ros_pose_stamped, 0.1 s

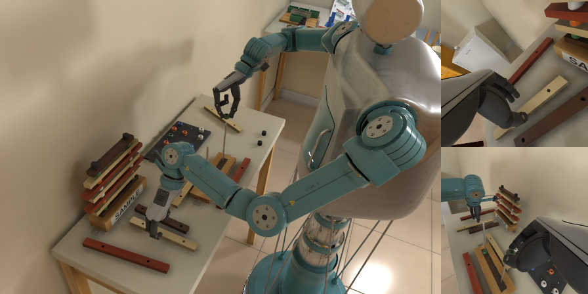R 391 -111 222, -12 48 -87, 97 25 0, 5, tips 16 32 124, 16 60 125, 7 45 63. L 533 217 51, -4 -12 -99, -31 -94 12, 33, tips 15 -23 124, 21 -71 125, 4 -71 125. Camera 353 841 892, 4 -76 -65, -99 -10 6
right_pose: {position: {x: 0.3908, y: -0.1106, z: 0.2220}, orientation: {x: -0.591, y: -0.765, z: -0.158, w: 0.202}}
right_gripper: {position: 0.0053}
right_thumb: {thumb_x: 0.0158, thumb_y: 0.0321, thumb_z: 0.1238}
right_index: {index_x: 0.0162, index_y: 0.0597, index_z: 0.1248}
right_middle: {middle_x: 0.0069, middle_y: 0.0452, middle_z: 0.0628}
left_pose: {position: {x: 0.5327, y: 0.2168, z: 0.0512}, orientation: {x: 0.986, y: -0.157, z: -0.011, w: 0.060}}
left_gripper: {position: 0.0335}
left_thumb: {thumb_x: 0.0149, thumb_y: -0.0228, thumb_z: 0.1242}
left_index: {index_x: 0.0210, index_y: -0.0713, index_z: 0.1253}
left_middle: {middle_x: 0.0043, middle_y: -0.0712, middle_z: 0.1252}

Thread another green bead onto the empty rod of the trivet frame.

right_pose: {position: {x: 0.3891, y: -0.1065, z: 0.2209}, orientation: {x: -0.588, y: -0.767, z: -0.157, w: 0.204}}
right_gripper: {position: 0.0000}
right_thumb: {thumb_x: 0.0168, thumb_y: 0.0416, thumb_z: 0.1208}
right_index: {index_x: 0.0176, index_y: 0.0502, index_z: 0.1218}
right_middle: {middle_x: 0.0069, middle_y: 0.0452, middle_z: 0.0627}
left_pose: {position: {x: 0.5326, y: 0.2165, z: 0.0513}, orientation: {x: 0.986, y: -0.157, z: -0.011, w: 0.060}}
left_gripper: {position: 0.0336}
left_thumb: {thumb_x: 0.0151, thumb_y: -0.0226, thumb_z: 0.1242}
left_index: {index_x: 0.0210, index_y: -0.0714, index_z: 0.1249}
left_middle: {middle_x: 0.0043, middle_y: -0.0711, middle_z: 0.1252}
